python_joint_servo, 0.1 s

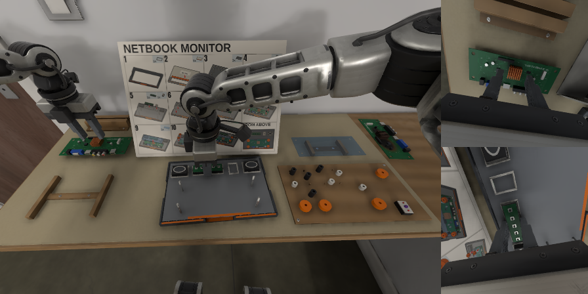R joints 99 2 -108 90 -81 72 -14, 393 58 883, 1 0 -100, -99 -14 -1, 23. L joints 107 64 -118 85 -81 78 25, 469 406 906, 0 0 -100, 9 -100 0, 41. Torso joints 383. Base. Head 4 47. Camera 120 5 1255, 68 4 -73, 7 -100 0
right.servo_j([1.727, 0.039, -1.892, 1.565, -1.410, 1.256, -0.237])
right.gripper.move(0.023)
left.servo_j([1.865, 1.110, -2.052, 1.492, -1.421, 1.363, 0.429])
left.gripper.move(0.041)
torso.move(0.383)
base.move(0.000, 0.000, 0.000)
head.move(0.066, 0.821)

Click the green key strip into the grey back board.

right.servo_j([1.724, 0.039, -1.890, 1.560, -1.402, 1.260, -0.243])
right.gripper.move(0.038)
left.servo_j([1.863, 1.110, -2.052, 1.492, -1.421, 1.362, 0.429])
